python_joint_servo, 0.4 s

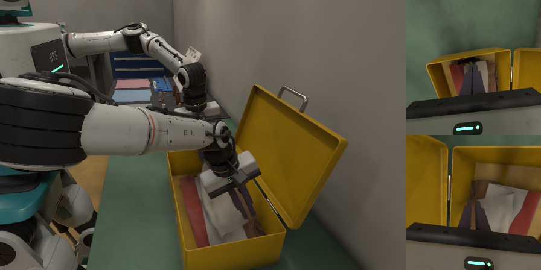R joints 97 44 -119 88 75 -49 -38, 614 -271 55, 43 1 -90, -90 -3 -43, 10. L joints 99 -5 -110 63 101 -73 -22, 535 -62 106, 14 0 -99, 99 3 14, 1. Torso joints 362. Base. Camera 398 -687 511, 19 87 -46, 98 -20 3
right.servo_j([1.699, 0.764, -2.078, 1.540, 1.311, -0.848, -0.668])
right.gripper.move(0.010)
left.servo_j([1.731, -0.095, -1.924, 1.094, 1.755, -1.266, -0.381])
left.gripper.move(0.001)
torso.move(0.362)
base.move(0.000, 0.000, 0.000)

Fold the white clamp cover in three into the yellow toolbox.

right.servo_j([1.693, 0.762, -2.078, 1.537, 1.307, -0.844, -0.666])
